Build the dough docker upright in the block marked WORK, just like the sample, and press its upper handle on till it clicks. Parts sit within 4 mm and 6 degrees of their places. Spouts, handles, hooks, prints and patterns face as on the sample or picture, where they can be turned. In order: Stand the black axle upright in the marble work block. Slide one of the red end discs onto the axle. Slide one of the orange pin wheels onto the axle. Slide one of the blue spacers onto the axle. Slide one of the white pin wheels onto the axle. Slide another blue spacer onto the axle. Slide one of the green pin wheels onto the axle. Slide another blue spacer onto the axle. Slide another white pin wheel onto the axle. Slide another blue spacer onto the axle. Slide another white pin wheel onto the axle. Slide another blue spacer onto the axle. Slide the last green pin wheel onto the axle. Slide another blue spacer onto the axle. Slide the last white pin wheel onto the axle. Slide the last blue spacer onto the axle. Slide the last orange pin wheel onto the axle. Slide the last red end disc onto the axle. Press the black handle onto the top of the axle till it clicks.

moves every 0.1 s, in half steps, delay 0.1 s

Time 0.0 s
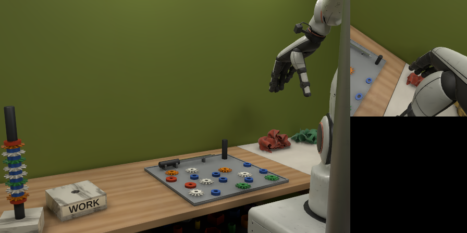C511 R601534559500600501457499590136t521485675i530648677m506649678r482650673l460647646e595463431

hold
B497504500
B489513500
B479525500
B470536500
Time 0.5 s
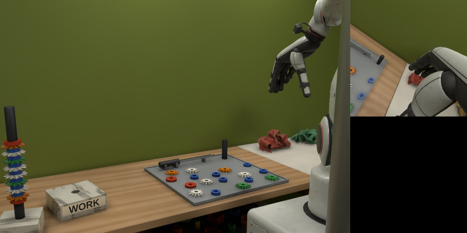C511 R599535555500600500457500590136t521485675i530648677m506649678r482650673l460647646e593463428

R497496492 B467540500
B468539499
B473533499
B481523500
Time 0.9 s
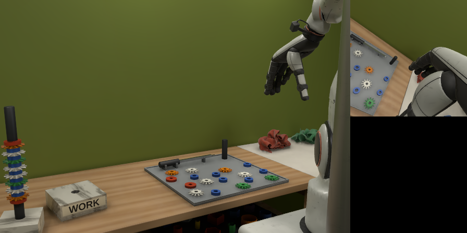C511 R590534534500600501457499590136t521485675i530648677m506649678r482650673l460647646e585463409

B492510500
hold
hold
R501500502
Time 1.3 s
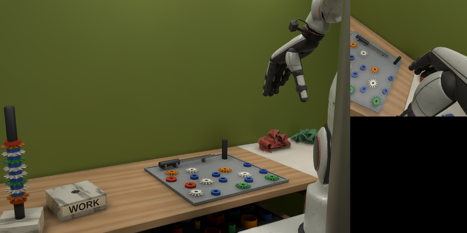C511 R587534529500600501457499590136t521484675i530648677m506649678r482650673l460647646e581463402

hold
hold
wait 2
Rr500499500
Ri502500500m501500500r500474501l501492504
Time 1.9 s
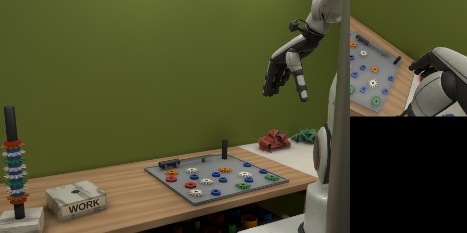C511 R588534530500600501457499590136t521484675i530648677m506649678r482650673l460647646e581463402

Ri503500500m502500500r501432485l504456509
Ri503500500m503500500r503414443l509417484
Rr503444429l509423442
Rr502481449l505463437
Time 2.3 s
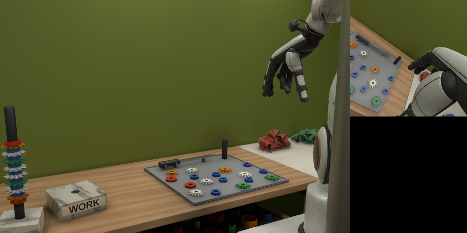C511 R588534530500600501457499590136t521484675i532648677m507649678r483594664l463613655e581463402

Rr501498482l501496461
Rr501500497l501501490
R498500501t500502501i500495501m500498500r500501494l501500495
R491506507t500507501i500489501m500492500r500501494
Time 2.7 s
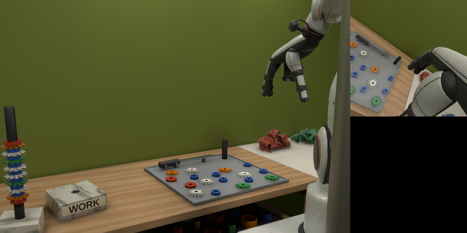C511 R588534530500600501457499590136t521484675i533648677m509649678r486556600l470555589e581463402

R480512513t500513501i500486500m500488500
R471520521t500513501i500489500m500488500l500500499
R461526528i500489500m500488500
R453530534500498503500i500488500m500488500
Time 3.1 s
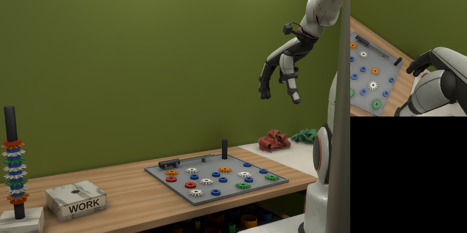C511 R583537533500600500457500590118t521495676i533633678m509637678r486557594l470555585e582462404

R447534537i500489500m500488500
R447536539t500502498i500488500m500488500
R447534539501500502500t500509499i501488500m500488500
R447534539501500504500t500511500i500488500m500488500
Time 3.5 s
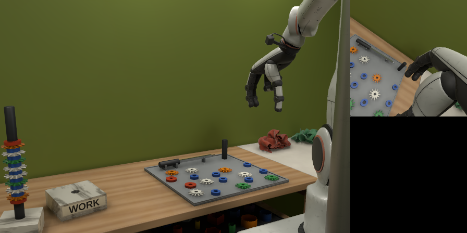C511 R572545541499600499456501590097t522501677i533618678m509621678r486557594l470555585e584462413

R444534539501498504500t500512500i500488500m500488500
R444536539t500512500i500488500m500488500
R447534539502500503500t500512500i500488500m500488500
R447536539501500504500t500511500i500495500m500488500
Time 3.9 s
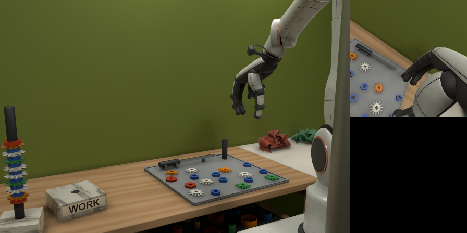C511 R560552550498600498455501589066t522516677i534601678m509605678r486557594l470555585e584463424

R447534539501498504500t500511500i500495500m500495500
R446534538t500511500m500495500
R446534538501500504500t500512500
R447534539501500504500t500502500i500499500m500499500
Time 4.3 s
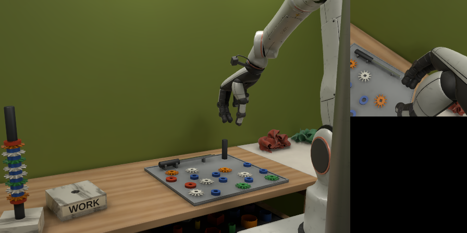C511 R550560557496600497454501589045t522528677i534594678m509595678r486557594l470555585e582465436

R447536539t500505499i500496499m500496499r500500498l500500499
R449536538501498504500t500502500i500499500m500499500r500500499l501500500
R449536538t500505500i500501500l501500500
R447538539t499500500i500502500r500500501l500500501
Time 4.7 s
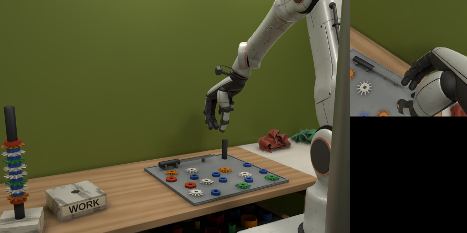C511 R536569567494600496453501588032t522537676i534590678m509591678r486557593l470555584e578469448

R447538537502500503500t500508498i499496499m500497498r500501498l500500499
R452540536t500502500i500501500m500501500r499500500l500500501
R455544533501500504500i500501501r500500501
R464546529r500500501l500500501
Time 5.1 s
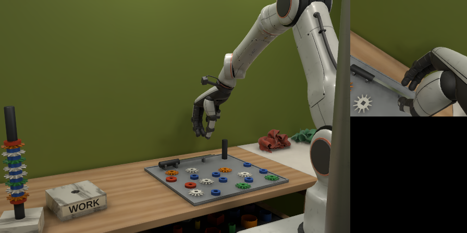C511 R525578576493600495453501588026t522543675i533590677m509590677r486557593l470555584e573476459

R473544521
R485536510
R495528504
R500516500
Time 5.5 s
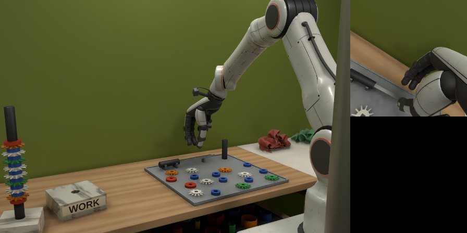C511 R518588580492600495453501588030t522541676i533592679m509592678r486557594l470555585e569481466

hold
R502498499
hold
hold
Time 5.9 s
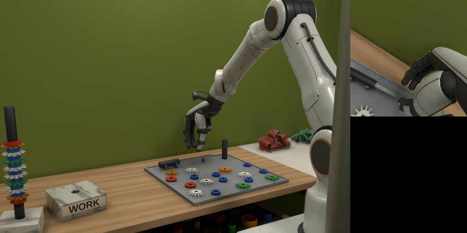C511 R518590581492600495453500588030t522541676i533592679m509592678r486557594l470555585e569482467

hold
R502496499
R503496498
hold
R502498499
hold
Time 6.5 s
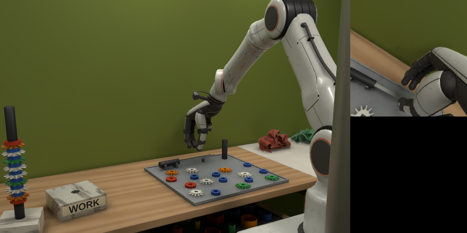C511 R518590581492600496453500588030t522541676i533592679m509592678r486557594l470555585e569482467

hold
R499506496
R495518494
R494528492
R495534494
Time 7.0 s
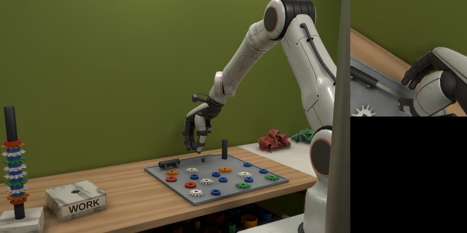C511 R518592580492600495453500588030t522541676i533592679m509592678r486557594l470555585e569482468

R498534494502498499500
R499530496
R500520497501500502500
R502514499
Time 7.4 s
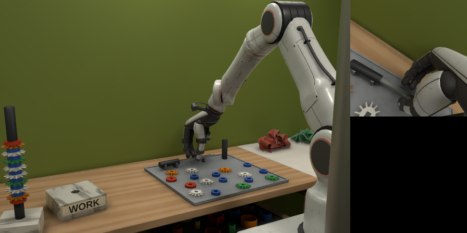C511 R517599579493600496452500588030t522541676i533592679m509592678r486557594l470555585e568484470

R502506499
hold
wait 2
Rt500505500i500493499m500495500
hold
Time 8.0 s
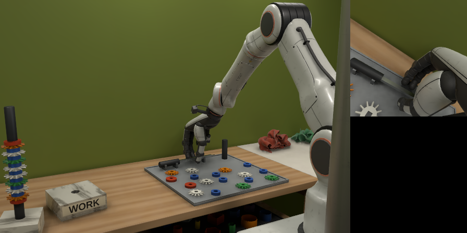C511 R517602579492600496452500588030t522541676i533592679m509592678r486557594l470555585e567485470

Rt500504500i500494500m500495500
Rt500504500i500496500m500495500
Ri500495500m500495500
Rt500504500i500495500m500495500
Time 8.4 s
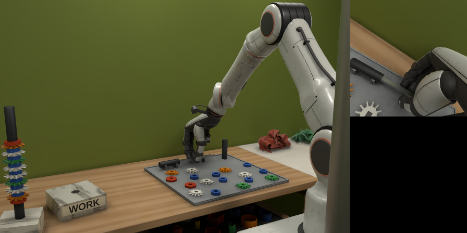C511 R517602579492600496452500588017t522546676i533584678m509586678r486557594l470555585e567485470

Rt500504500i500495500m500495500
Rt499504500i500499500m500495500
Rt499504500m500495500
Rt500501500i500498499m500499499
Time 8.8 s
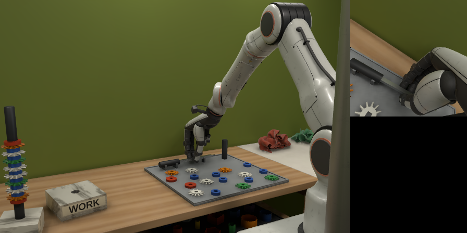C511 R517601580492600496452499588008t522551677i534580679m509580679r486557594l470555585e567485470

Rt501509497i499492498m500495497r500500498l501500498
Rt502519493i498488496m499490494r500500496l501501496
Rt503526490i497485494m499486493r500500496
Rr500500496l501501496
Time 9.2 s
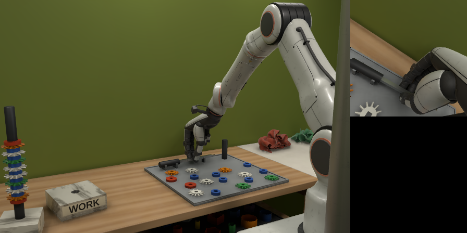C511 R517602580492600496452499588004t522553676i534579678m509579678r486557591l470556582e567485470

R502494499r500500496l501501496
R502488499r500500496
R502478499r500501496l500501497
R502468499r500501496l500501497
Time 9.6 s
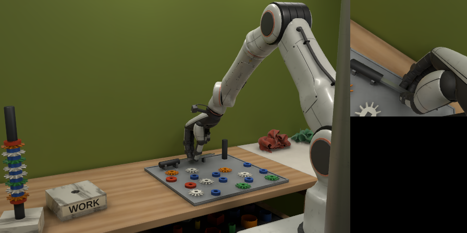C511 R517601580492600496452500588004t522554676i534578678m509579678r486557586l470557578e567485470

R499460498
R499456498r499501497l500501497
R502464499
R502482499i496485495m499488495r499502498l500501498
